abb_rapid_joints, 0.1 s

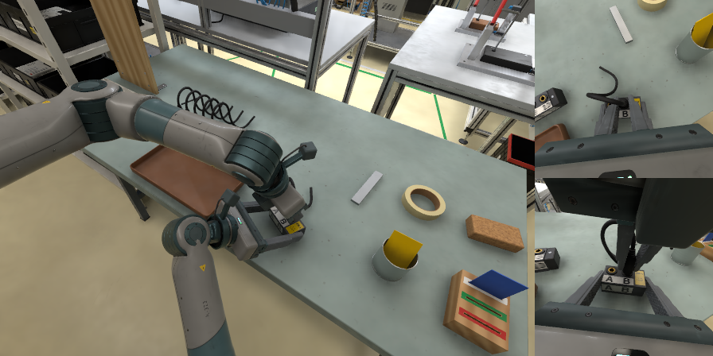R joints 32 -8 -52 98 -37 -96 -124, 683 45 23, 85 -24 -47, -28 -96 0, 90. L joints 81 23 -83 100 -121 84 64, 696 36 59, 42 -9 -90, -21 -98 0, 21. Torso joints 670. Camera 386 -150 580, 49 44 -75, 70 -71 4
T_ROB_R: MoveAbsJ [32.2,-8.2,-51.7,98.1,-36.6,-96.0,-123.7], vmax, fine, tool0;
T_ROB_R: g_MoveTo 89.9;
T_ROB_L: MoveAbsJ [80.6,23.0,-82.9,99.9,-120.9,83.6,64.4], vmax, fine, tool0;
T_ROB_L: g_MoveTo 20.6;
Set_torso [669.5];

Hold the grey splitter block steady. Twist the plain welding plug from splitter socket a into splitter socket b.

T_ROB_R: MoveAbsJ [32.2,-8.2,-51.7,98.0,-36.5,-95.9,-123.6], vmax, fine, tool0;
T_ROB_R: g_MoveTo 79.7;
T_ROB_L: MoveAbsJ [80.4,25.6,-82.7,99.7,-117.0,77.5,49.1], vmax, fine, tool0;
T_ROB_L: g_MoveTo 0.0;
